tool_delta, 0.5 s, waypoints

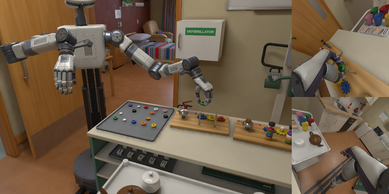R -332 310 875, 0 100 0, 12 0 -99, 96, tips 15 -12 123, 21 106 124, 4 106 125, -13 107 122, -28 104 102. L 298 477 1046, -1 100 0, -70 -1 71, 22, tips 15 -28 124, 23 -65 126, 7 -65 125, -10 -43 56, -22 -42 51. Base. Camera 640, -1 39 92, 100 2 0

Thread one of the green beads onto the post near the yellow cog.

R500500500500500500500 L468432522500499473485t501490498i499505499m500505498r500500500l500500500 B500500500
